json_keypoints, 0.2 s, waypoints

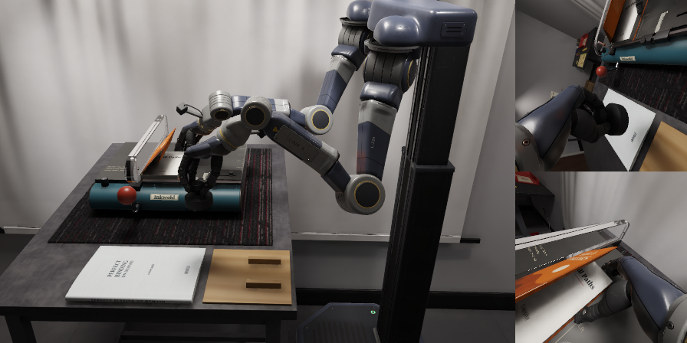R 636 -42 116, 30 14 -94, 48 -88 3, 96, tips 32 -11 123, 21 106 124, 4 106 125, -13 107 122, -28 104 102. L 535 322 189, 23 34 -91, -88 47 -5, 18, tips 15 -30 124, 21 -62 125, 4 -64 126, -12 -57 122, -28 -59 110. Base. Camera 367 1278 690, 2 -90 -43, -100 -3 0
{"right": {"points": [599.9, -58.1, 229.1, 608.6, 9.0, 114.2, 664.4, -92.6, 117.7], "thumb": [32.1, -10.8, 122.9], "index": [20.6, 106.3, 123.9], "middle": [4.0, 106.4, 125.3], "ring": [-12.5, 106.7, 121.6], "little": [-28.1, 104.4, 102.2]}, "left": {"points": [507.6, 282.0, 298.8, 518.4, 331.1, 188.3, 551.6, 313.5, 190.1], "thumb": [14.6, -30.0, 123.6], "index": [21.5, -61.9, 125.5], "middle": [4.4, -63.5, 125.6], "ring": [-12.2, -57.0, 121.7], "little": [-28.1, -58.9, 109.6]}, "base": [0.0, 0.0, 0.000]}

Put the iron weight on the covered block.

{"right": {"points": [573.7, -82.3, 234.6, 594.1, -12.2, 123.2, 650.9, -112.5, 130.4], "thumb": [27.5, -11.9, 122.9], "index": [20.7, 105.0, 125.0], "ring": [-12.6, 106.7, 121.6]}, "left": {"points": [516.2, 252.8, 317.0, 536.2, 297.0, 206.6, 555.6, 285.5, 207.9], "thumb": [14.7, -49.7, 116.8], "index": [20.1, -49.0, 121.4], "middle": [4.1, -55.3, 122.5], "ring": [-12.2, -56.9, 121.7], "little": [-28.0, -58.8, 109.7]}, "base": [0.0, -0.1, 0.000]}
